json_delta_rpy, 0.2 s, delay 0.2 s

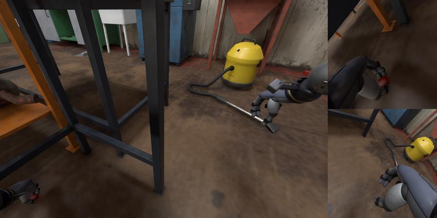R 537 -344 421, 1 0 -100, 100 4 1, 32, tips 15 23 124, 24 71 126, 6 71 125, -10 41 66, -22 40 59. L 430 571 59, 2 1 -100, -92 -39 -2, 19, tips 15 -30 124, 24 -64 125, 6 -64 125, -10 -42 56, -22 -42 51. Base. Head 0 35. Camera 138 0 739, 82 0 -57, 0 -100 0

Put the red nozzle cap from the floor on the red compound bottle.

{"left": {"position": {"x": -7.4, "y": -19.3, "z": 12.9}, "rotation": {"roll": -0.2, "pitch": 0.1, "yaw": 0.5}, "grip": 0.04}}
